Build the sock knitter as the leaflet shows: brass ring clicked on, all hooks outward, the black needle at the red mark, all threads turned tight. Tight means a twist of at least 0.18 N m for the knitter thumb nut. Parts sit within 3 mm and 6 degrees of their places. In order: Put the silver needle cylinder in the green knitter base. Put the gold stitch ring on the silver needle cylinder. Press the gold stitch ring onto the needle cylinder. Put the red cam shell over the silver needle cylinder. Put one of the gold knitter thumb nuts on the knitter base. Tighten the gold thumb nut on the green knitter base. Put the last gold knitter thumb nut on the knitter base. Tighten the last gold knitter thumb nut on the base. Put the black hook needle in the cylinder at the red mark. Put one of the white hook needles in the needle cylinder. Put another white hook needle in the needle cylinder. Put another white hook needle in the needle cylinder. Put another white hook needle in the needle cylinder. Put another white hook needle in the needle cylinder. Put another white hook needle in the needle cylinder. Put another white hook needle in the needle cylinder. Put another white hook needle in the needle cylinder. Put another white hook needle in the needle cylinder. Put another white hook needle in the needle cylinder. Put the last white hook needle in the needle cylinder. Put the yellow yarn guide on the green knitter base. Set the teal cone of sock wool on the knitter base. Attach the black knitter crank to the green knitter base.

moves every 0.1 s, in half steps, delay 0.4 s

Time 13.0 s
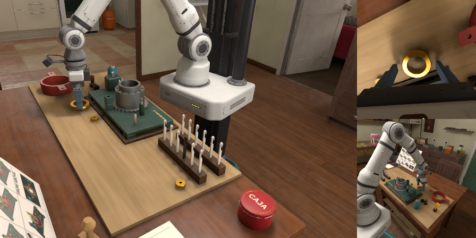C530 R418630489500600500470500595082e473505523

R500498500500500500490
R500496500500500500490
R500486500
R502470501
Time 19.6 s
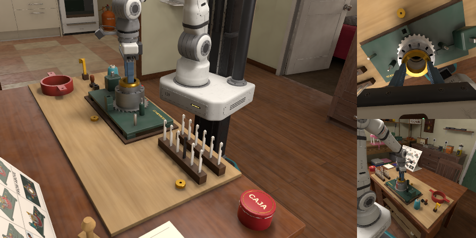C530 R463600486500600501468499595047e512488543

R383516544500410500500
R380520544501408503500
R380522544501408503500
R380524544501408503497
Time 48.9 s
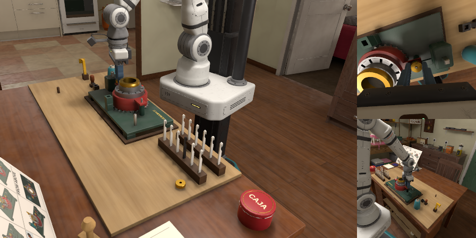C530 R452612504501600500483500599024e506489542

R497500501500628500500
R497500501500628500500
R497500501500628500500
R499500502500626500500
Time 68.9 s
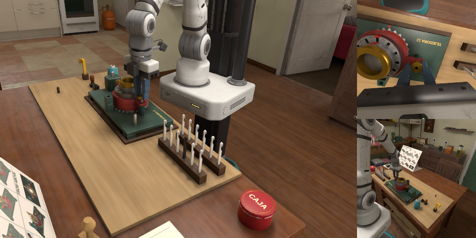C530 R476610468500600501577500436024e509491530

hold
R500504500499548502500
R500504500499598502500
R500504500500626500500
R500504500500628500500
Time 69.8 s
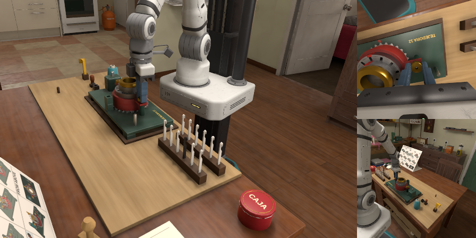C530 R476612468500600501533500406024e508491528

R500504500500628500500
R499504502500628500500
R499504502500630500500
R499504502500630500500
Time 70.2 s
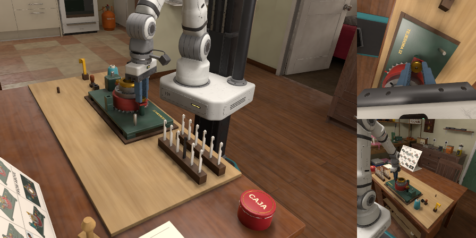C530 R476612468500600501438500422024e508491528

R499504502500628500500
R499504502500628500500
R499504502500630500500
R499504502500630500500
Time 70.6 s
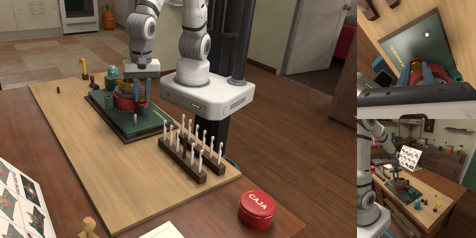C530 R476612468500600501400500500024e508491528

R499504502500628500500
R499504502500628500500
R499504502500630500500
R499504502500630500500
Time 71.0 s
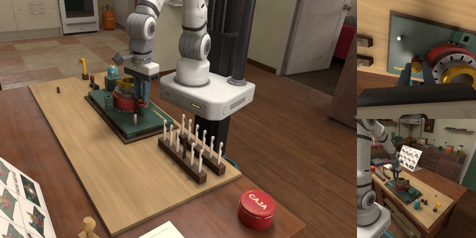C530 R476612468500600501437499578024e508491528

R499504502500630500500
R499504502500628500500
R499504502500628500500
R500504500500628500500
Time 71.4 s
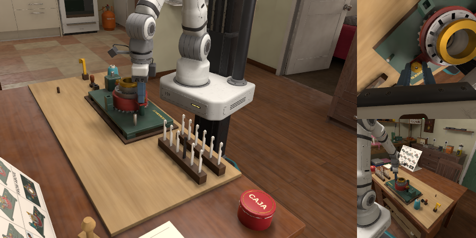C530 R476612468500600501522499598024e508491528

R500504500500630500500
R500504500500622500500
R500504500500580500500
hold
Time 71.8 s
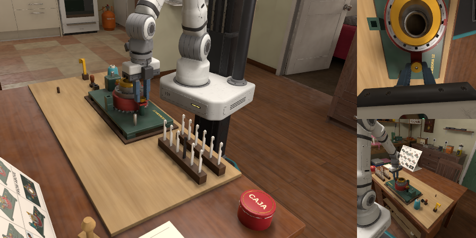C530 R476612468500600501590499544024e508491528

R500504500500506500500
hold
R500504500500502500511
hold
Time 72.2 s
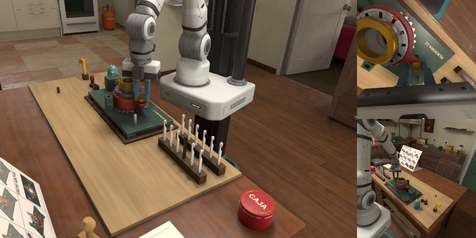C530 R476612468500600500598500478024e508491528

R500504500500500500500
hold
R500500500500492500500
R500498500500450500500
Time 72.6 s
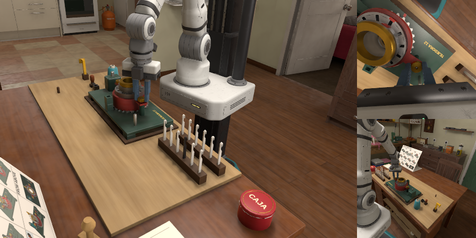C530 R476612468500600500597500476027e508491528

R500498500500404500500
R500500500500380500500
R500500500500374500500
R500500500500374500500
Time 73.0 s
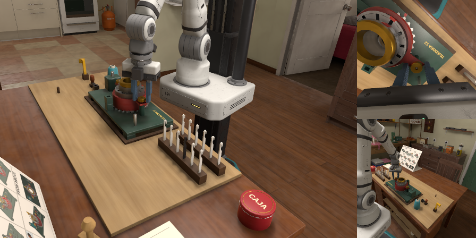C530 R476612468500600501598500481035e508491528

R500498500500374500500
R501500503500374500500
R500500500500372500500
R500500500500372500500
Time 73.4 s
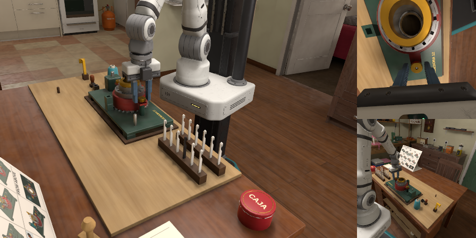C530 R476612468500600501580499560035e508491528

R500498500500374500500
R500498500501374498500
R500498500500374500500
R500500500500374500500
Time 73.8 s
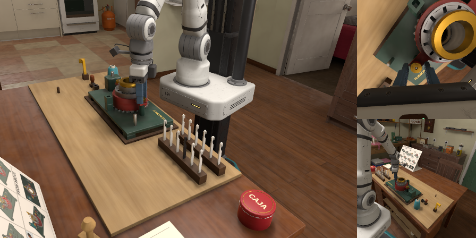C530 R476612468500600501492499600035e508491528

R499500502500374500500
R500500500500372500500
R500500500500372500500
R500500500500374500500
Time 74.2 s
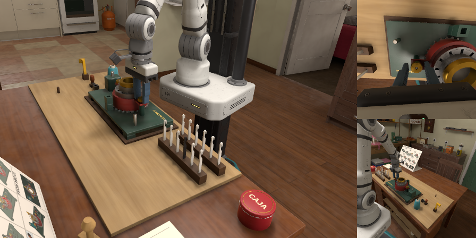C530 R476612468500600501418500557035e508491528

R500498500500374500500
R500500500500374500500
R500498500500372500500
R500500500500372500500
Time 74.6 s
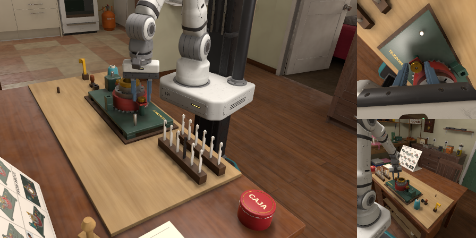C530 R476612468500600501404501472035e508491528

R500500500500374500500
R500500500500374500500
R500498500500374500500
R500498500500374500500
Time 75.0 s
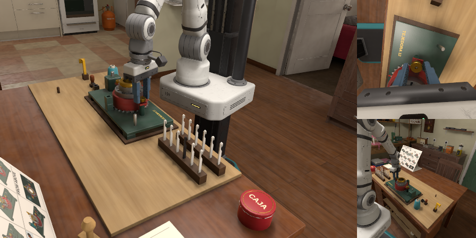C530 R476612468500600501462501407035e508491528

R500500500500382500465
R500500500500422500500
hold
R499498502498494499500
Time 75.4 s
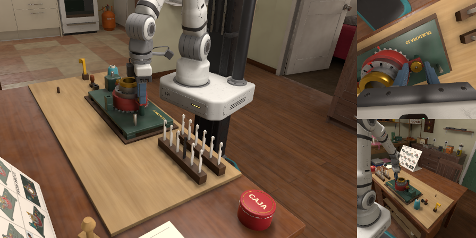C530 R476612468500600501548501412035e508491528

R499498502498508499500
R499500502500550500500
R499500502500596500500
R499500502500622500500
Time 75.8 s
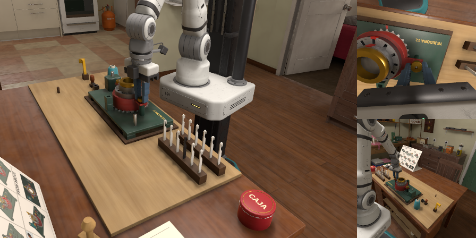C530 R476612468500600501575501433024e508491528

R500500500500628500500
R500500500500628500500
R500500500500628500500
R500500500500628500500
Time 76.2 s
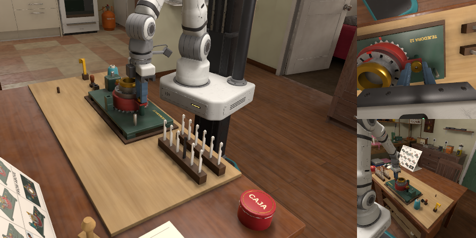C530 R476612468500600501530501404024e508491528

R500500500500628500500
R500498500500628500500
R500498500500628500500
R500498500500628500500
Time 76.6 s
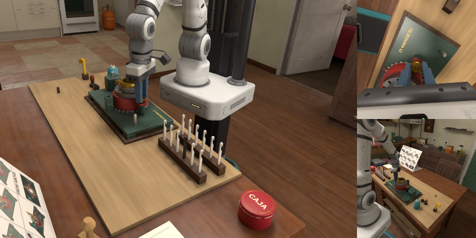C530 R476612468500600501443501418024e508491528

R500498500500628500500
R498498499500628500500
R498500499500628500500
R498498499500628500500
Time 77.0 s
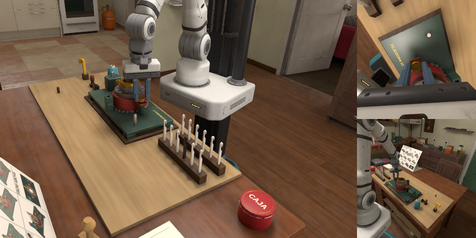C530 R476612468500600501400500493024e508491528

R498498499500628500500
R498498499500626500500
R498498499500626500500
R497498501500628500500
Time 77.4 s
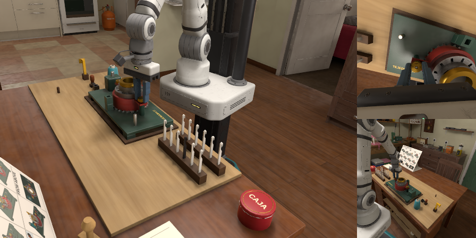C530 R476612468500600501432500574024e508491528

R497498501500628500500
R497498501500628500500
R497498501500628500500
R497498501500628500500
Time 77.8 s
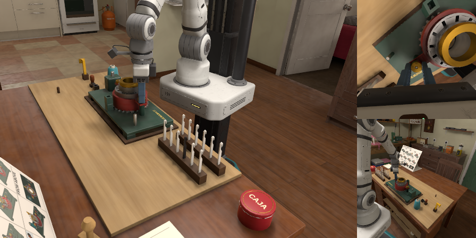C530 R476612468500600500515500599024e508491528

R497498501500628500500
R499498502500628500500
R499498502500620500500
R499498502500578500500
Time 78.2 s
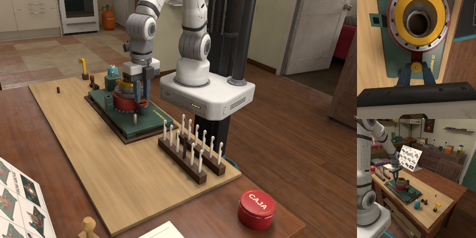C530 R476612468500600500587500550024e508491528

R499498502500532500500
hold
hold
R499498502500500500511
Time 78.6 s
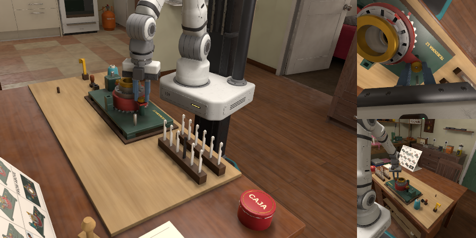C530 R476612468500600501597500475024e508491528

hold
hold
R499498502500498500500
R500500500500490500500
R500500500500450500500
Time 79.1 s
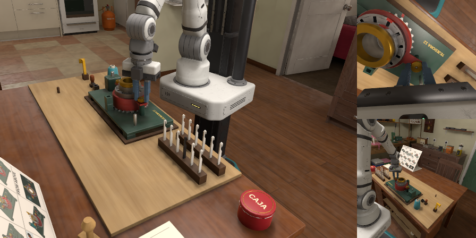C530 R476612468500600501596500472026e508491528

R500500500500404500500
R502500501500378500500
R502500501500372500500
R500500500500372500500
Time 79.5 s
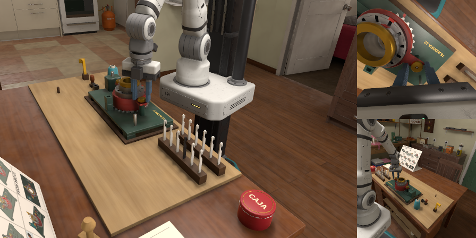C530 R476612468500600501599500485035e508491528

R500500500500372500500
R500500500501374498500
R500500500501374498500
R500500500500372500500
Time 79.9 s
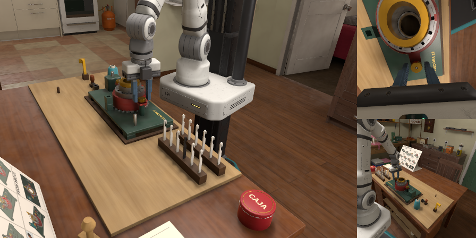C530 R476612468500600500575500567035e508491528

R500500500500372500500
R500498500500372500500
R500500500500372500500
R500500500500372500500
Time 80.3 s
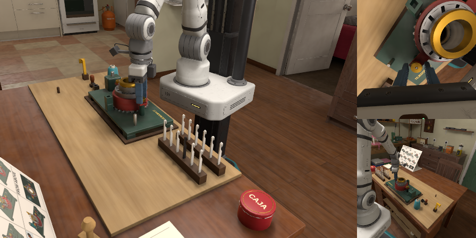C530 R476612468500600501495499600035e508491528

R500500500500372500500
R500500500500372500500
R500500500500374500500
R500500500500374500500
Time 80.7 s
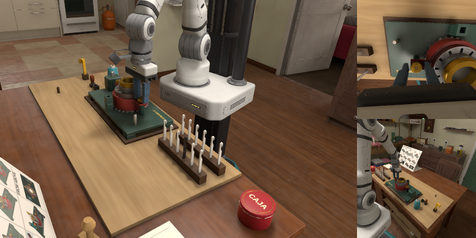C530 R476612468500600501426500567035e508491528

R500500500500372500500
R499500502500372500500
R499498502500372500500
R500498500500372500500
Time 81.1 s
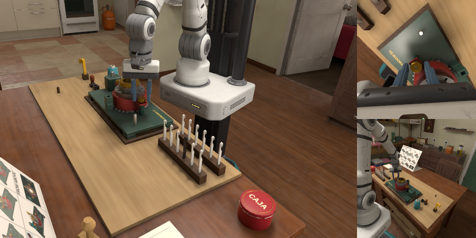C530 R476612468500600501404500473035e508491528

R500500500500372500500
R500500500500374500500
R500500500500374500500
R500500500500372500500
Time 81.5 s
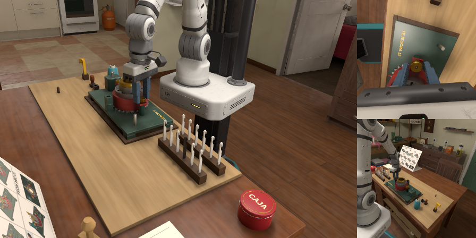C530 R476612468500600501461501408035e508491528

R502500501500380500465
R502500501500422500500
R500498500500468500500
hold
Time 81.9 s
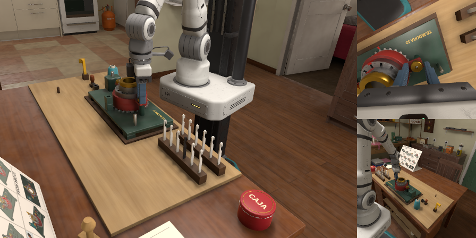C530 R476612468500600501548501412035e508491528

R500500500500508500500
R500500500500550500500
R499500502500596500500
R499500502500622500500
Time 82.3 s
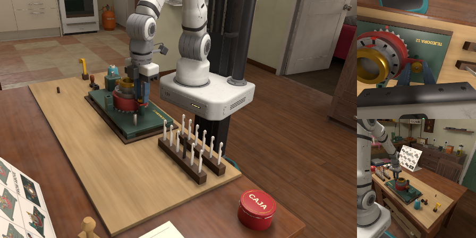C530 R476612468500600501575501434024e508491528

R499500502500628500500
R499500502500628500500
R499500502500628500500
R499500502500628500500
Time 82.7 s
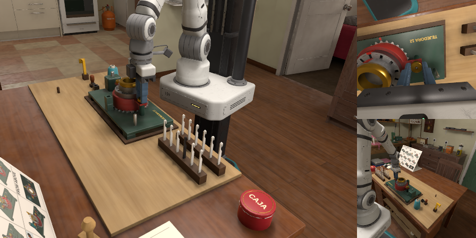C530 R476612468500600501540501408024e508491528

R499500502500628500500
R499500502500628500500
R499500502500628500500
R499500502500628500500
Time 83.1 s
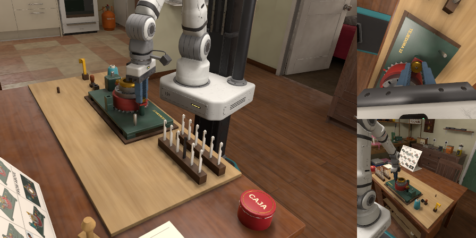C530 R476612468500600501444501417024e508491528

R499500502500628500500
R499500502502628501500
R499500502502628501500
R499500502500628500500
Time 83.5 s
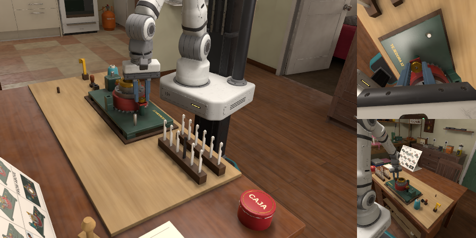C530 R476612468501600501400501493024e508491528

R499500502500628500500
R499500502500628500500
R500498500500628500500
R500498500500628500500
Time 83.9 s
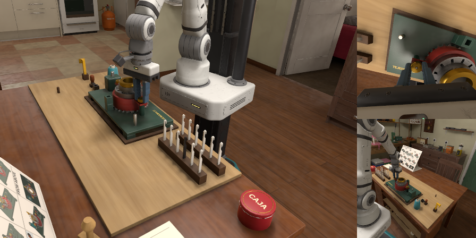C530 R476612468501600501424500565024e508491528

R500498500500626500500
R500498500500626500500
R500498500500628500500
R500498500500628500500
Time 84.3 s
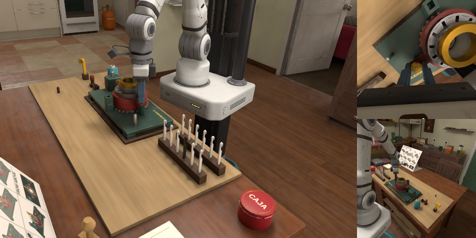C530 R476612468500600500515500599024e508491528

R500498500500628500500
R500498500500628500500
R500498500500620500500
R500498500500578500500
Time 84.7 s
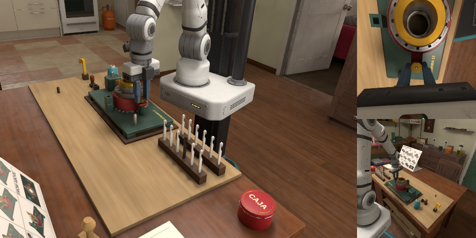C530 R476612468500600500581500559024e508491528

R500498500500532500500
hold
hold
hold
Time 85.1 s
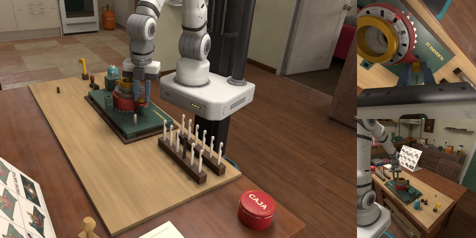C530 R476612468500600501597500476024e508491528

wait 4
R498496499500500500511
hold
R499498502
hold
R502500501500474500500
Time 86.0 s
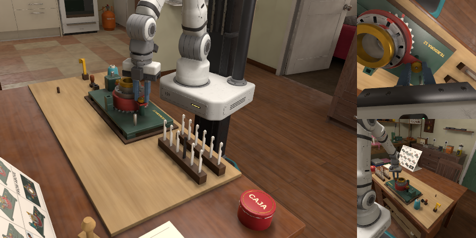C530 R476612468500600501596500473024e508491528

R500500500500426500500
R500500500501388498500
R500500500501374498500
R500500500500372500500
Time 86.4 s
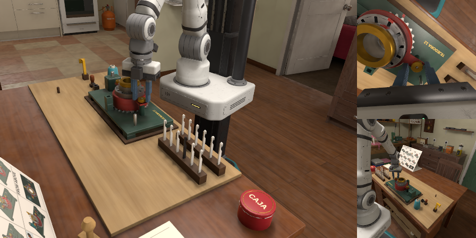C530 R476612468500600501597500474035e508491528

R500500500500372500500
R500500500500372500500
R500500500500372500500
R502498501500374500500
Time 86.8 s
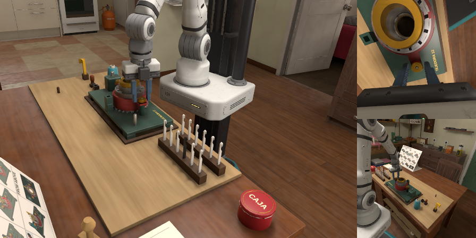C530 R476612468500600501582500558035e508491528

R502498501500374500500
R500500500500372500500
R500500500500372500500
R500500500501372498500
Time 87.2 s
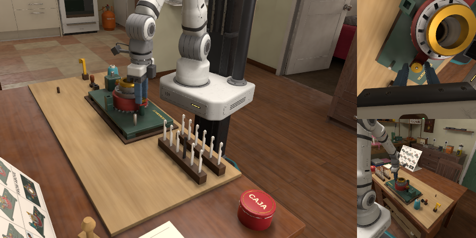C530 R476612468500600501506499600035e508491528

R500500500500372500500
R500500500500372500500
R499500502500372500500
R500500500500374500500
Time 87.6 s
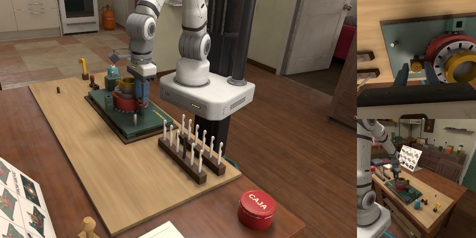C530 R476612468500600500434500575035e508491528

R500500500500374500500
R500498500500372500500
R500498500500372500500
R500500500500372500500
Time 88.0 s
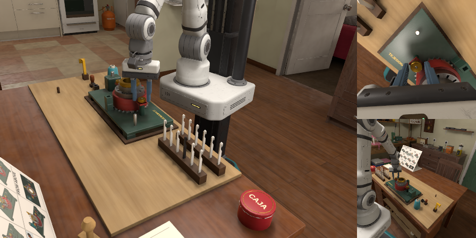C530 R476612468500600501400500495035e508491528

R500500500500372500500
R500500500500372500500
R500500500500374500500
R500500500500374500500
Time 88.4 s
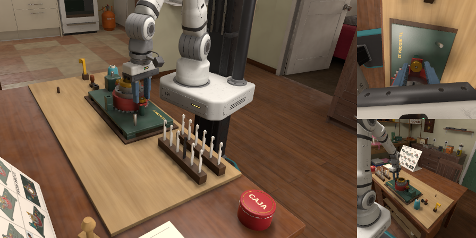C530 R476612468500600501451501413035e508491528

R500500500500372500500
R500500500498398499465
R500500500498446499500
hold
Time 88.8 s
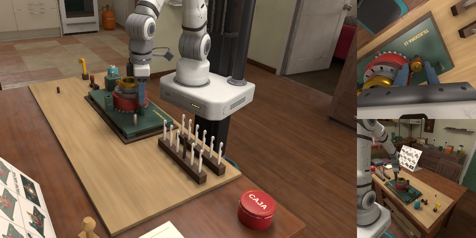C530 R476612468500600501537501407035e508491528

hold
hold
hold
R499500502502528501500
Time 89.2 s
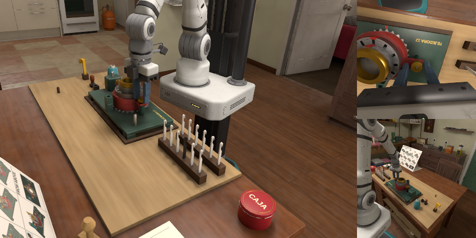C530 R476612468500600500575500434026e508491528

R499500502502574501500
R499500502500612500500
R499500502500626500500
R500500500502628501500
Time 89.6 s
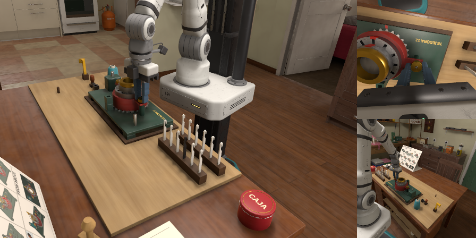C530 R476612468500600501571500429024e508491528

R500500500502626501500
R500500500500626500500
R500500500500628500500
R500500500500628500500
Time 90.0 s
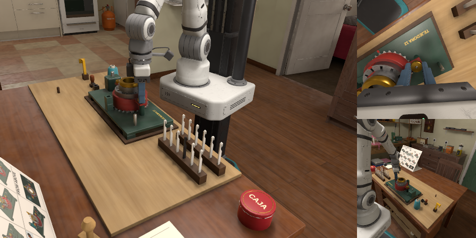C530 R476612468500600501507501400024e508491528

R500500500500628500500
R500500500500628500500
R500500500500628500500
R498500499500628500500
